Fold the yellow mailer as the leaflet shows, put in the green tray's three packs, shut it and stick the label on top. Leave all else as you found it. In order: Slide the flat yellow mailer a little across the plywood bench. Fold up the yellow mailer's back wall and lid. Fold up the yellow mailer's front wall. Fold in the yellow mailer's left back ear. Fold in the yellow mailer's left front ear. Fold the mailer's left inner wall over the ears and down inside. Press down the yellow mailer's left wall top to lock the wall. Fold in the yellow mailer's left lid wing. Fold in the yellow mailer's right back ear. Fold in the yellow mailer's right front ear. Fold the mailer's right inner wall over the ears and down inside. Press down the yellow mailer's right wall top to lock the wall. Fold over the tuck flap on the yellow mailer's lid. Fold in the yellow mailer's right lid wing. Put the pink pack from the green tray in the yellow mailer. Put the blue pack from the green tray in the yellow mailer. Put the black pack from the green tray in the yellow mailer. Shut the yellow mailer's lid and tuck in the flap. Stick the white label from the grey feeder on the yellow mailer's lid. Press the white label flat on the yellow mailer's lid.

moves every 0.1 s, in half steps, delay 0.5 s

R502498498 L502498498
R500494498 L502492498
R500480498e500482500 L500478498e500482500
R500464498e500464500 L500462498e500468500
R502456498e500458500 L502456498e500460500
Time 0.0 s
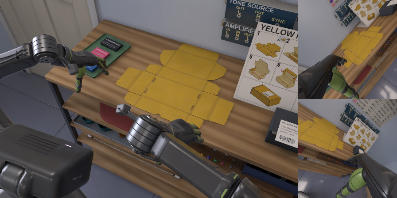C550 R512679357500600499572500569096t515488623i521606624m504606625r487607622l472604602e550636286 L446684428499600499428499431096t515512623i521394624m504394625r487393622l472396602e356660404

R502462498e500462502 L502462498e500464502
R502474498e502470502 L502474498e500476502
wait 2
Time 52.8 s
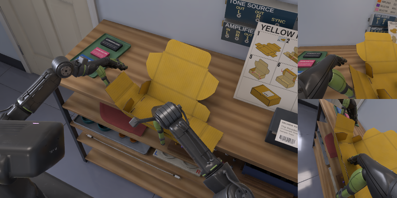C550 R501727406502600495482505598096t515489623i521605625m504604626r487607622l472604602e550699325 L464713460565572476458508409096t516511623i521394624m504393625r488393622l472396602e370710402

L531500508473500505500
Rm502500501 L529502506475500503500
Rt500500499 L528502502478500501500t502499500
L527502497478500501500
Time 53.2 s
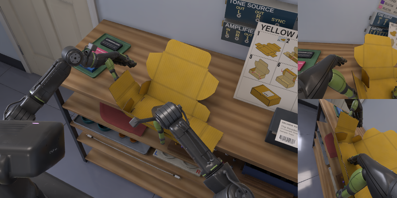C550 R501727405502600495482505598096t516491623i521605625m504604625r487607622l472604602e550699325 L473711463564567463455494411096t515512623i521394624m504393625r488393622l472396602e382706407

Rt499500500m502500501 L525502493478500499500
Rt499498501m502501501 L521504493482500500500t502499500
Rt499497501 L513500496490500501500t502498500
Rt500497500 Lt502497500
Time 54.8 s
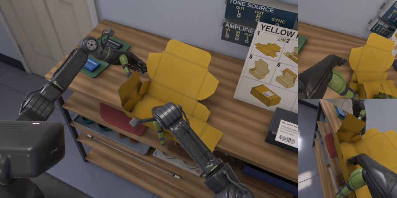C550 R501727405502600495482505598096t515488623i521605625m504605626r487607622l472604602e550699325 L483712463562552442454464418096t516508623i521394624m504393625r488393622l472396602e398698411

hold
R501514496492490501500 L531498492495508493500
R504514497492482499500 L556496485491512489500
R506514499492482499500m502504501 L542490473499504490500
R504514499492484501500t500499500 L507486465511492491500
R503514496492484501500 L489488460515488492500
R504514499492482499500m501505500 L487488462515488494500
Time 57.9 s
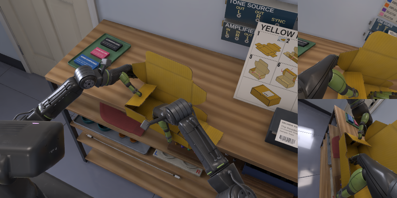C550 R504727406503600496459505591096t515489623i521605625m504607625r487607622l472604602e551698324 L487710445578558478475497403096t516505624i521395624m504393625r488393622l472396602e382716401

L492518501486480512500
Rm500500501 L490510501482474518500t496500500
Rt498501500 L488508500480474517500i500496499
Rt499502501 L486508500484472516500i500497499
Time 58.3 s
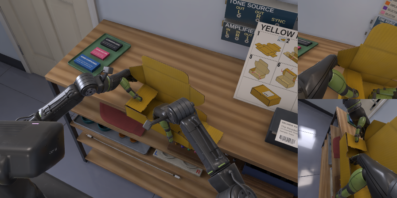C550 R505727406503600495456506590096t516488623i521605625m504607625r487607622l472604602e551697324 L487714444578561485479502402096t517506624i521395625m504393625r488393622l472396602e381719399

Rt499504501m500499500 L486506500488470515500
L486504498490472513500t495500500
L486504496490472513500
Rm500498501 L488502496490474515500
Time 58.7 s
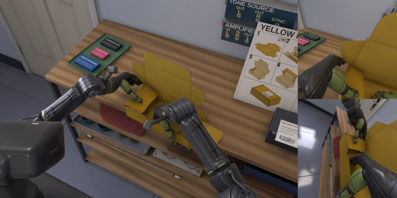C550 R505727406503600495456506590096t515488622i521605625m504608625r487607622l472604602e551697324 L484718444573567490497488401096t517506624i521396625m504393625r488393622l472396602e386720399

L491502495492476517500t495499499e527484512
Rm500497502 L491502495492478517500t495499499
L493500493492480515500t494495500i500504501m500504500r500504500l500502502
Rt500501500 L497500492496488514500t493494501
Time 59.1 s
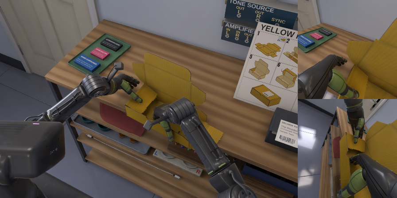C550 R505727406503600495456506590096t515492623i521605625m504608624r487607622l472604602e551697324 L481719444567574499521480404096t517508624i521394624m504393625r488393622l472396602e392719400

Rm500497502 L503498492498498512500t496492503i500506501m500505500r500504500
L507498491499502510500t498497501m500505500r500504500l500503502
Rm500496501 L510500489499504510500t499498500i500505500m500505500r500504500l500504502
L510500489501504510500t500502499i500505500m500505500r500505500
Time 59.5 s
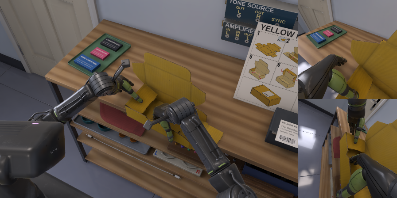C550 R505727406503600495456506590096t515492623i521605625m504608625r487607622l472604602e551697324 L479719443558581505541477412096t516509623i521395624m504394625r488394622l472396602e398715402

L509498491501502510500t500498500i500501500m500501500r500506500l500504502
R499512496 L509498491499502510500t499494502i500501501m500500501
L510498489499504510500t499489501i500504500m500503500r500505500l500504502
Rm500496502 L508498489501504510500t499490501i500505501
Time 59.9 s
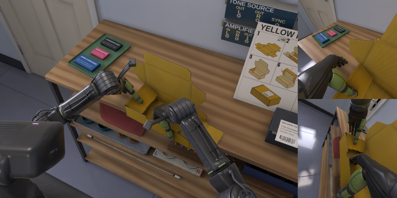C550 R505727406503600495456506590096t515492623i521605625m504607625r487607622l472604602e551697324 L479719441552585505543479413088t515504625i521401625m504400625r488399622l472400605e402714402

L507498491501502510500t499491500i500504500
L509500491499502510500t499492500i500504500m500503500r500502500
L509500491499502508500t499492500i500504500m500503500r500502500l500501500
Rm500495502 Lt500491499i500505500m500504500r500503500l500503501
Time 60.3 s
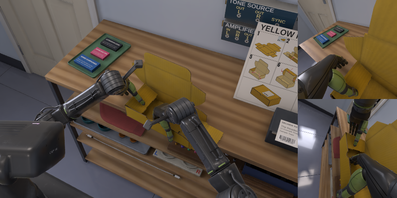C550 R505727406503600495456506590096t515492623i521605625m504607625r487607622l472604602e551698324 L481719439544590503543481412081t516500626i521405626m504403626r488406622l472406607e406711403

Rt500500501 L500500498500500502500t500491499i500506500m500505500r500504500l500503501
L500500500t500489499i500506500m500505500r500505500l500504501
Lt500494499i500503499r500504500l500504500
Rt500501500 Lt499502500i500498500m500501500
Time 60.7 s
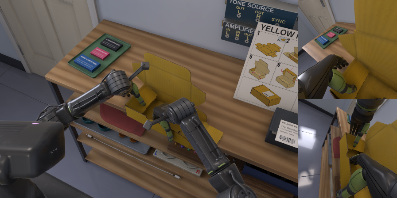C550 R505727406503600495456506590096t515492623i521605625m504607625r487607622l472604602e551697324 L483719437538593502543484411067t516491626i521411626m504408625r488409622l472408608e410709403

Lt499504499i500499499m500504500r500502500l500501500
Lt498505500
L498502498502500500500t498502500i500504500m500505500r500505500l500504500
L501510496505500505500t499500500i500501500m500501500
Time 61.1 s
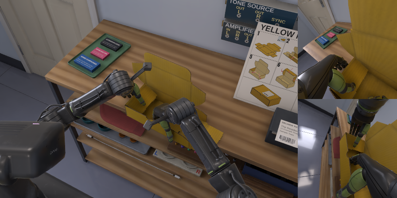C550 R505727406503600495456505590096t516491623i521605625m504607625r487607622l472604602e551698324 L483719436537593501543484411055t516486625i521418626m504413625r488414622l472413609e411709403

L503520494509500509500t499490499i500504500m500501500r500505500l500505500
L501522496511502510500t499491500
Rm501495501 L496520497511504510500t499491500i500503500m500501500r500502500l500502500
L494516501509504507500t500494500i500505500m500503500r500503500l500503500
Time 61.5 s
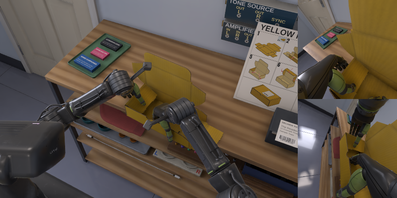C550 R505727406503600496456505590096t516492623i521605625m504607625r487607622l472604602e551698324 L483719437537593502543485411058t516491625i521417625m504417625r488417622l472415609e411709403

L496510503507504505500t500494499m500503500r500504500l500503500
L494508503506502503500t500494499i500504500m500504500l500504500
L494506501506502503500t500493499i500504500m500504500r500503500
L496504501t500492499i500504499m500504499r500503500l500503500
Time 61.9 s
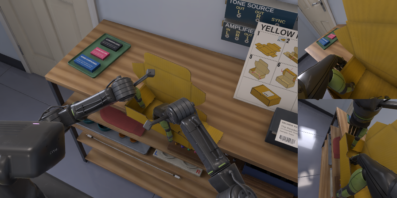C550 R505727406503600496456505590096t516492623i521605625m504607625r487607622l472604602e551698324 L483723436532595507543493410050t515484624i521420625m504418625r488422622l472420609e411710403

Rm500494502 Lt500491499i500505499m500504499r500503500l500503500
Rt499501500 Lt500490498i500505499m500504499r500503500l500503500
Lt500490498i500505499
Lt500490498i500507499m500503500r500503500l501502500
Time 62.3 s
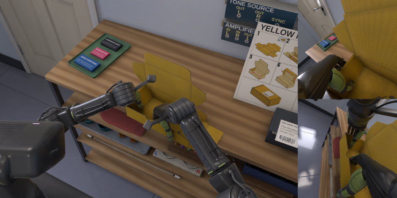C550 R505727406503600495456505590096t516492623i521605625m504607625r487607622l472604602e551698324 L482725437529595511541498409042t516480624i521425625m504421625r488425622l472424609e409710403

Lt500489498m500503500l501502500
Lt500488498i500508499
Rt499500500 L498498500t500486497i500509499m500503500r500502500l500502500
Rm501494502 L496496499496500497500t500485496i500511498m500503500l500502500
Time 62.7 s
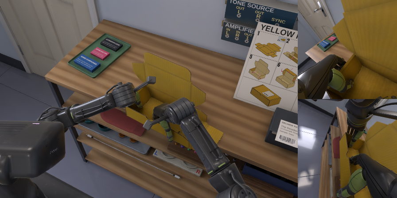C550 R505727406503600495456505590096t516492623i521605625m504607625r487607622l472604602e551698324 L481725437528595512541500409033t516475623i521428625m504426624r488429622l472427609e408711403

L496494501493500495500t500484496i500512498m500503500r500502500l500503500
L496492501489500494500t500484495i500514497m500503499r500502500
L494490499489502494500t500483495m500503499l500502500
L494488499489502494500t500481494i499515496m500503499r500502500l500502500
L494488499491500495500i499516496
L494488499t499480494i499517496m500502500r499502500
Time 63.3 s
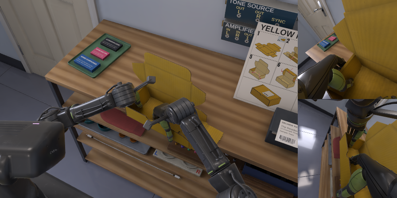C550 R505727406503600496456505590096t516492623i521605625m504607625r487607622l472604602e551698324 L481725437529595511541498409027t516472623i521429625m505431624r488433622l473430609e408711403

Lt499480493i500518495m500502500l500501500
Rm499494502 Lt499478492i500519495m500503500r500502500l500502500
Lt499477491i500520494m500503499r500502500
Lt499475490i500521493m500504499l500502500
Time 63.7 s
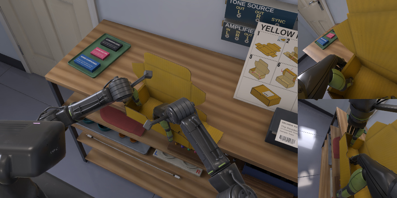C550 R505727406503600496456505590096t516492623i521605625m505606625r487607622l472604602e551698324 L481724437532595503541489409023t518470623i521429625m505435623r488435622l473433609e408711403

Lt499474490i500522493
L498492500500502500500t499473489i500523493m500504499r500501500l500501500
Lt499471488l500501500
Rm499494501 L498490500496502497500t499470487i500524492m500505498r500501500l500501500
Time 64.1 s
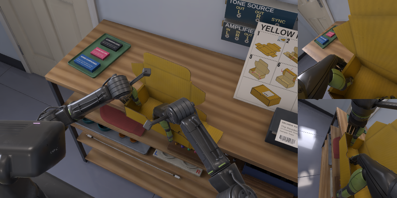C550 R504727406503600496456505590096t516492623i521605625m505606625r487607622l472604602e551698324 L480724437533594501541486410020t518469624i520430626m505437623r487437622l472434609e408711403

L498488502493502495500e495492505
L498488502495500495500t499468486i500526491m500507498r500501500l500501500
Lt499467485i500527491r500501500l500501500
Rm499495502
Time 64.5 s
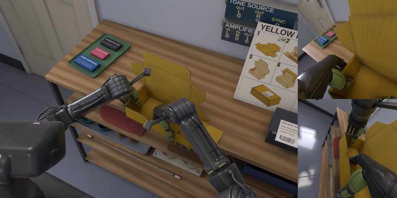C550 R504727406503600496456505590096t515492623i521605625m505606625r487607622l472604602e551698324 L480724437533594501541486410019t518469624i520431626m504438623r487438622l472436609e408711403

Li499528490m500508497r500502500l500502500
Lt501475488i499527490r500503500l500503500
hold
Rm499496502
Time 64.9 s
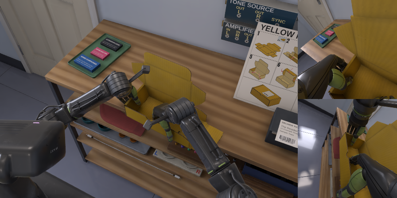C550 R504727407503600496456505590096t515492623i521605625m504606625r487607622l472604602e551697324 L480723437535594497541482411016t517466623i520432626m504439623r487439622l472437609e407710403

Rm500497502
L501496496506504501500
L499502494517504506500
L499506494523502511500i497528489m501504499
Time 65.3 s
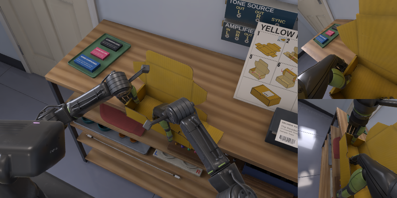C550 R504727406503600496456505590096t516492623i521605625m503605625r487607622l472604602e551697324 L480723437535594498541482411007t516460622i522435626m504442623r487442622l472440609e407710403

Rm501497501 L499508494525502511500
Rm501497501 L496508497517502508500t498479490i499522492m500502500
L496508501504502503500t497483493i503517494
L495506505496500499500t498492497i501508498m500501500
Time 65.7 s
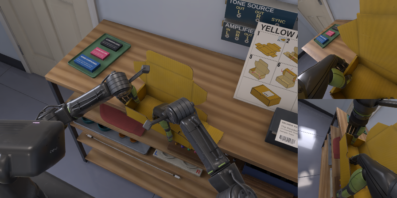C550 R504727406503600496456505590096t516492623i521605625m503605626r487607622l472604602e551697324 L480724437533594501541486410006t517460622i523435626m504443622r487443622l472441609e407710403

L497504508494500497500t499500500i499501500m500499500
L497502508494500497500t499501500i499498500m500497500r500498500l500498500
L497502508494502499500t500502499i499496499m500495500r500495500l500495500
L497484508492504499500t499507500i499493500m500493501r500491500l500492500
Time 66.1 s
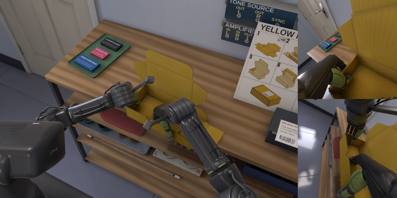C550 R505727406503600495456505590096t515492623i521605625m504607625r487607622l472604602e551697324 L480724437528595515541503409003t519459622i519438625m504444623r487443622l472441609e407710403

L497454506490506499500t498509500i501495500m500493502r500491500l500492500
L500440502490514503500t497510501i502498500m500494502l500494500
Rm501497501 L504442503489522505500t497506501i502501500
L506456501491526507500t499502501i502501500m500498501e504464517
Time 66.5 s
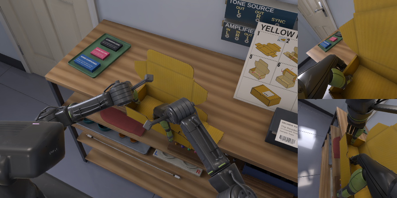C550 R505727406503600495456505590096t515492623i521605625m504606625r487607622l472604602e551697324 L480724438529595511541498409009t518463623i518437626m504443623r487442622l472440609e407710403

L507478495493528509500i502501500e500472512
L509492491495530509500m500499500
L509494491495530509500t500499500
L507494493494530511500
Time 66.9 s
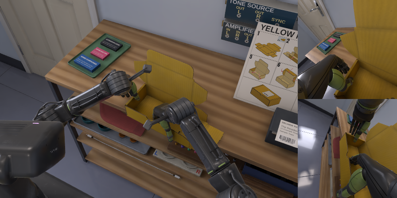C550 R505727406503600495456505590096t515492623i521605625m504606625r487607622l472604602e551697324 L480716439529596504536493407023t516472623i518432625m504435624r487433622l472432609e408706406

Rm501497502 L509494493494530511500
L509494491495530509500
L507492491495530509500
L505502495497522508500
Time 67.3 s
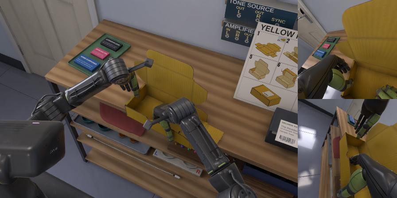C550 R505727406503600495456506590096t515492623i521605625m504606625r487607622l472604602e551697324 L482710438522597492516489402026t515474624i521433625m504433625r487432622l472431609e409700408

L503516496
L500522498
L498520500
L498526498m500498502
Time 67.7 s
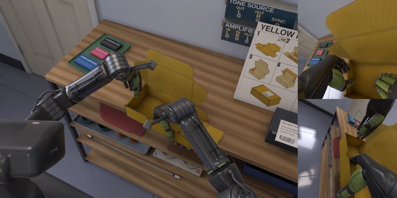C550 R505727406503600495456505590096t515492623i521605625m504606625r487607622l472604602e551697324 L483709435510598483491484402026t515474624i521433625m504433625r487432622l472431609e411696409

Rt500501500m500497501 L498534498
Rt501500500 L497534496
Lm500492506
Rt500497500 Lm499491507
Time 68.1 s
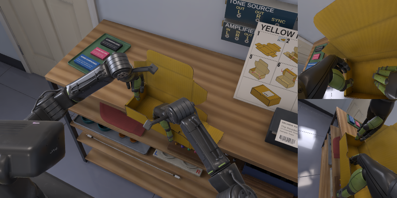C550 R505727406503600495456505590096t515492623i521605625m504606625r487607622l472604602e551697324 L484711435507598483484484403025t515474624i521433625m504435623r487432622l472431609e410697409

Rt499496500 Lm499489508
Lm499488509
Lm499487509
Lm499486509
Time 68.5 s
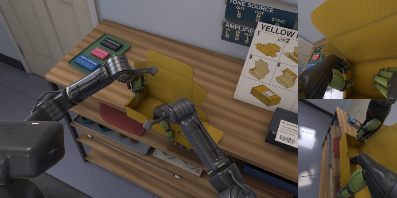C550 R505727406503600495456506590096t516493623i521605625m504607625r487607622l472604602e551697324 L484713436507598484484486402023t515474624i521433625m504439620r487432622l472431609e410698409

Rm501496501
L497534494m499484509
Rm501495501 L497538494m499483509
Rm501495502 L497540494m499482509
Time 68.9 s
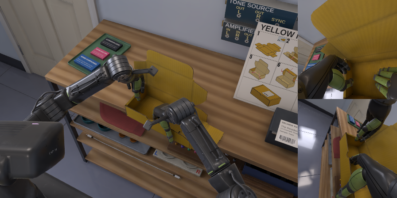C550 R505727406503600495456506590096t515487623i521605625m504607625r487607622l472604602e551697324 L484713436507599485484486402023t515474624i521433625m504438621r487432622l472431609e410697409

L497542494m499481509
hold
Rm501494502 Lm499480509
Lm499479509
Lm499478509
L497536494
Rm502493501 L501510490m499477509
Rt499501500 L503484492m499477509e509482505
L496468503494498499500e496466514
L482464516496500497500t500507500i500493500m500478501r500493500l500493500e482466516
L469470518497504490500t500519500i500481500m501487496r501487501l500481500e460486513
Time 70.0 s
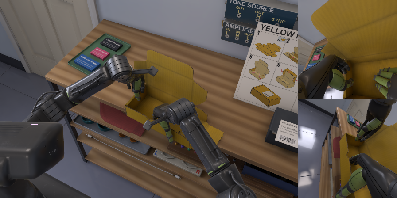C550 R505727406503600495456506590096t515488623i521605625m504607625r487607622l472604602e551697324 L484712436507599485484487402023t515474624i521433625m504438622r487432622l472431609e410697409

L464482513498508482500t500529500i500471500m501487495r500471500l500476498
L464492513501512480500t500531499i500469499m501484496r500474501l500477495
L464494513500512482500m500488498r500480499l501487495
Rt499499499m500495502 L466494514498512482500t500511498r500489499l501491496
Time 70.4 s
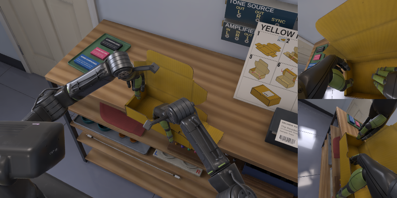C550 R505727406503600495456505590096t515488623i521605625m504606625r487607622l472604602e551698324 L484709435505598482485483403033t515474624i521433625m503418631r487432622l472431609e411693410

L466494514499512480500r500493499l500493496
Rt500500499 L466494516499512480500
Rt501500500 L466494516498510482500
Rm501496502 L466496516500510482500r500499500
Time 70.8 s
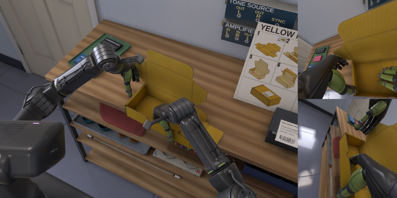C550 R505727407503600495456506590096t515489623i521605625m504606625r487607622l472604602e551698324 L478704439515597481477485404084t515501625i521403626m504400626r487406623l472406607e400694412

Rt500500501 L470496514500512482500
Rt500500501 L476498515498512482500
L482500518499512480500
L487502520498512482500
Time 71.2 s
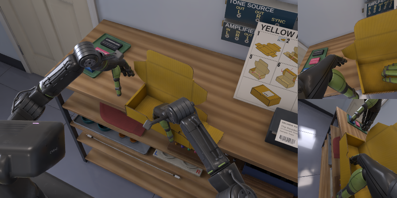C550 R505727406503600495456506590096t515488622i521605625m504606625r487607622l472604602e551697324 L470703443529593477465488407096t515512623i521394624m504394625r487394622l473398603e386699411

L495502522498514484500
L505504525500516484500
Rm501496502 L511506524500516486500
L515506522498516486500
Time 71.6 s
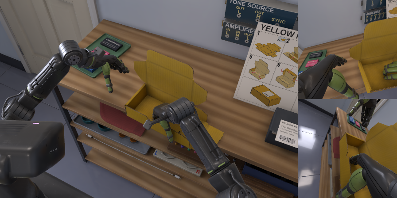C550 R505727406503600495456506590096t515487623i521605625m504606626r487607622l472604602e551697324 L464703446539588474456493411096t515512623i521394624m504394625r487393622l473397603e377703408

Rm501497501 L518506517498514486500
L524504503500510488500
L530502490499508492500
L532500474
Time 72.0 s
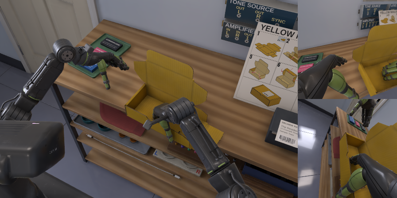C550 R505727406503600495456506590096t515487623i521605625m504606626r487607622l472604602e551697324 L464704451547582468445499416096t515512623i521394624m504394625r487393622l473397603e378705407

Rt499501500 L525500461
Rm500497501 L498500451502494498500
L477502446503490496500
L478502441501486492500
